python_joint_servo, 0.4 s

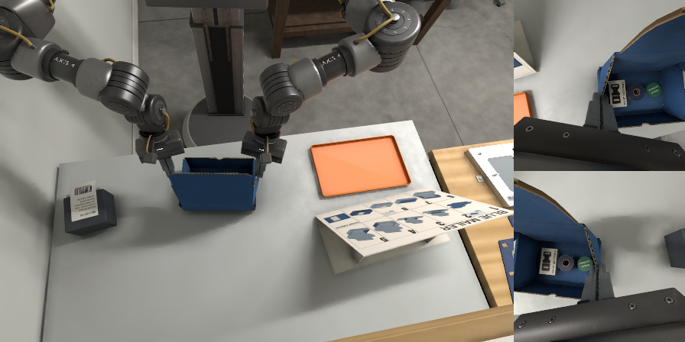R joints 86 19 -98 98 -72 -26 -31, 587 -105 178, 39 7 -92, 28 -96 4, 2. L joints 90 25 -105 101 -65 -24 -34, 590 148 178, 39 -8 -92, -29 -95 -4, 2. Torso joints 824. Base. Camera 862 101 910, -35 5 -94, 2 100 4
right.servo_j([1.508, 0.332, -1.707, 1.710, -1.256, -0.460, -0.539])
right.gripper.move(0.002)
left.servo_j([1.577, 0.434, -1.825, 1.766, -1.130, -0.411, -0.597])
left.gripper.move(0.002)
torso.move(0.824)
base.move(0.000, 0.000, 0.000)

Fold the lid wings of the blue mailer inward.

right.servo_j([1.559, 0.211, -1.871, 1.778, -1.262, -0.597, -0.034])
right.gripper.move(0.000)
left.servo_j([1.568, 0.332, -1.887, 1.842, -1.206, -0.603, -0.121])
left.gripper.move(0.000)
